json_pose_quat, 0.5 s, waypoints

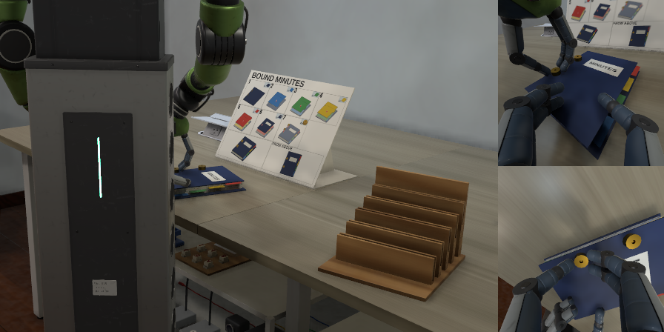R 446 -72 45, 1 -4 -100, 14 -99 4, 18, tips 0 -18 143, 12 17 145, -12 17 145. L 341 -85 42, 84 -40 -37, -48 -86 -15, 50, tips 0 34 146, 12 -33 147, -12 -33 147. Base. Camera -1341 -254 565, 96 -1 -28, -1 -100 2
{"right": {"position": [0.446, -0.072, 0.045], "rotation": [0.022, 0.997, 0.072, 0.006], "gripper": 0.018, "thumb": [0.000, -0.018, 0.143], "index": [0.012, 0.017, 0.145], "middle": [-0.012, 0.017, 0.145]}, "left": {"position": [0.341, -0.085, 0.042], "rotation": [0.080, 0.789, -0.247, 0.557], "gripper": 0.050, "thumb": [0.000, 0.034, 0.146], "index": [0.012, -0.033, 0.147], "middle": [-0.012, -0.033, 0.147]}, "base": [0.000, 0.000, 0.000]}

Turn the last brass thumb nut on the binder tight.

{"right": {"position": [0.446, -0.073, 0.046], "rotation": [0.012, 0.720, 0.693, 0.011], "gripper": 0.028, "thumb": [0.000, -0.023, 0.145], "index": [0.012, 0.022, 0.146], "middle": [-0.012, 0.023, 0.147]}, "left": {"position": [0.340, -0.082, 0.037], "rotation": [0.071, 0.790, -0.253, 0.553], "gripper": 0.052, "thumb": [0.000, 0.037, 0.146]}}
